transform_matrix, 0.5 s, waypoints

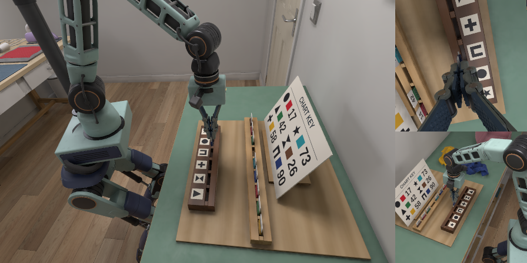R 406 -167 133, 1 -1 -100, -97 26 -2, 0. Camera 333 -673 592, 4 75 -66, 99 -14 -9
matrix: -0.257 -0.966 0.013 0.406 -0.966 0.257 -0.010 -0.167 0.006 -0.015 -1.000 0.133; gripper: 0.000

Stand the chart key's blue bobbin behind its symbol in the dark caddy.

matrix: -0.260 -0.965 0.010 0.401 -0.965 0.260 -0.011 -0.167 0.008 -0.012 -1.000 0.104
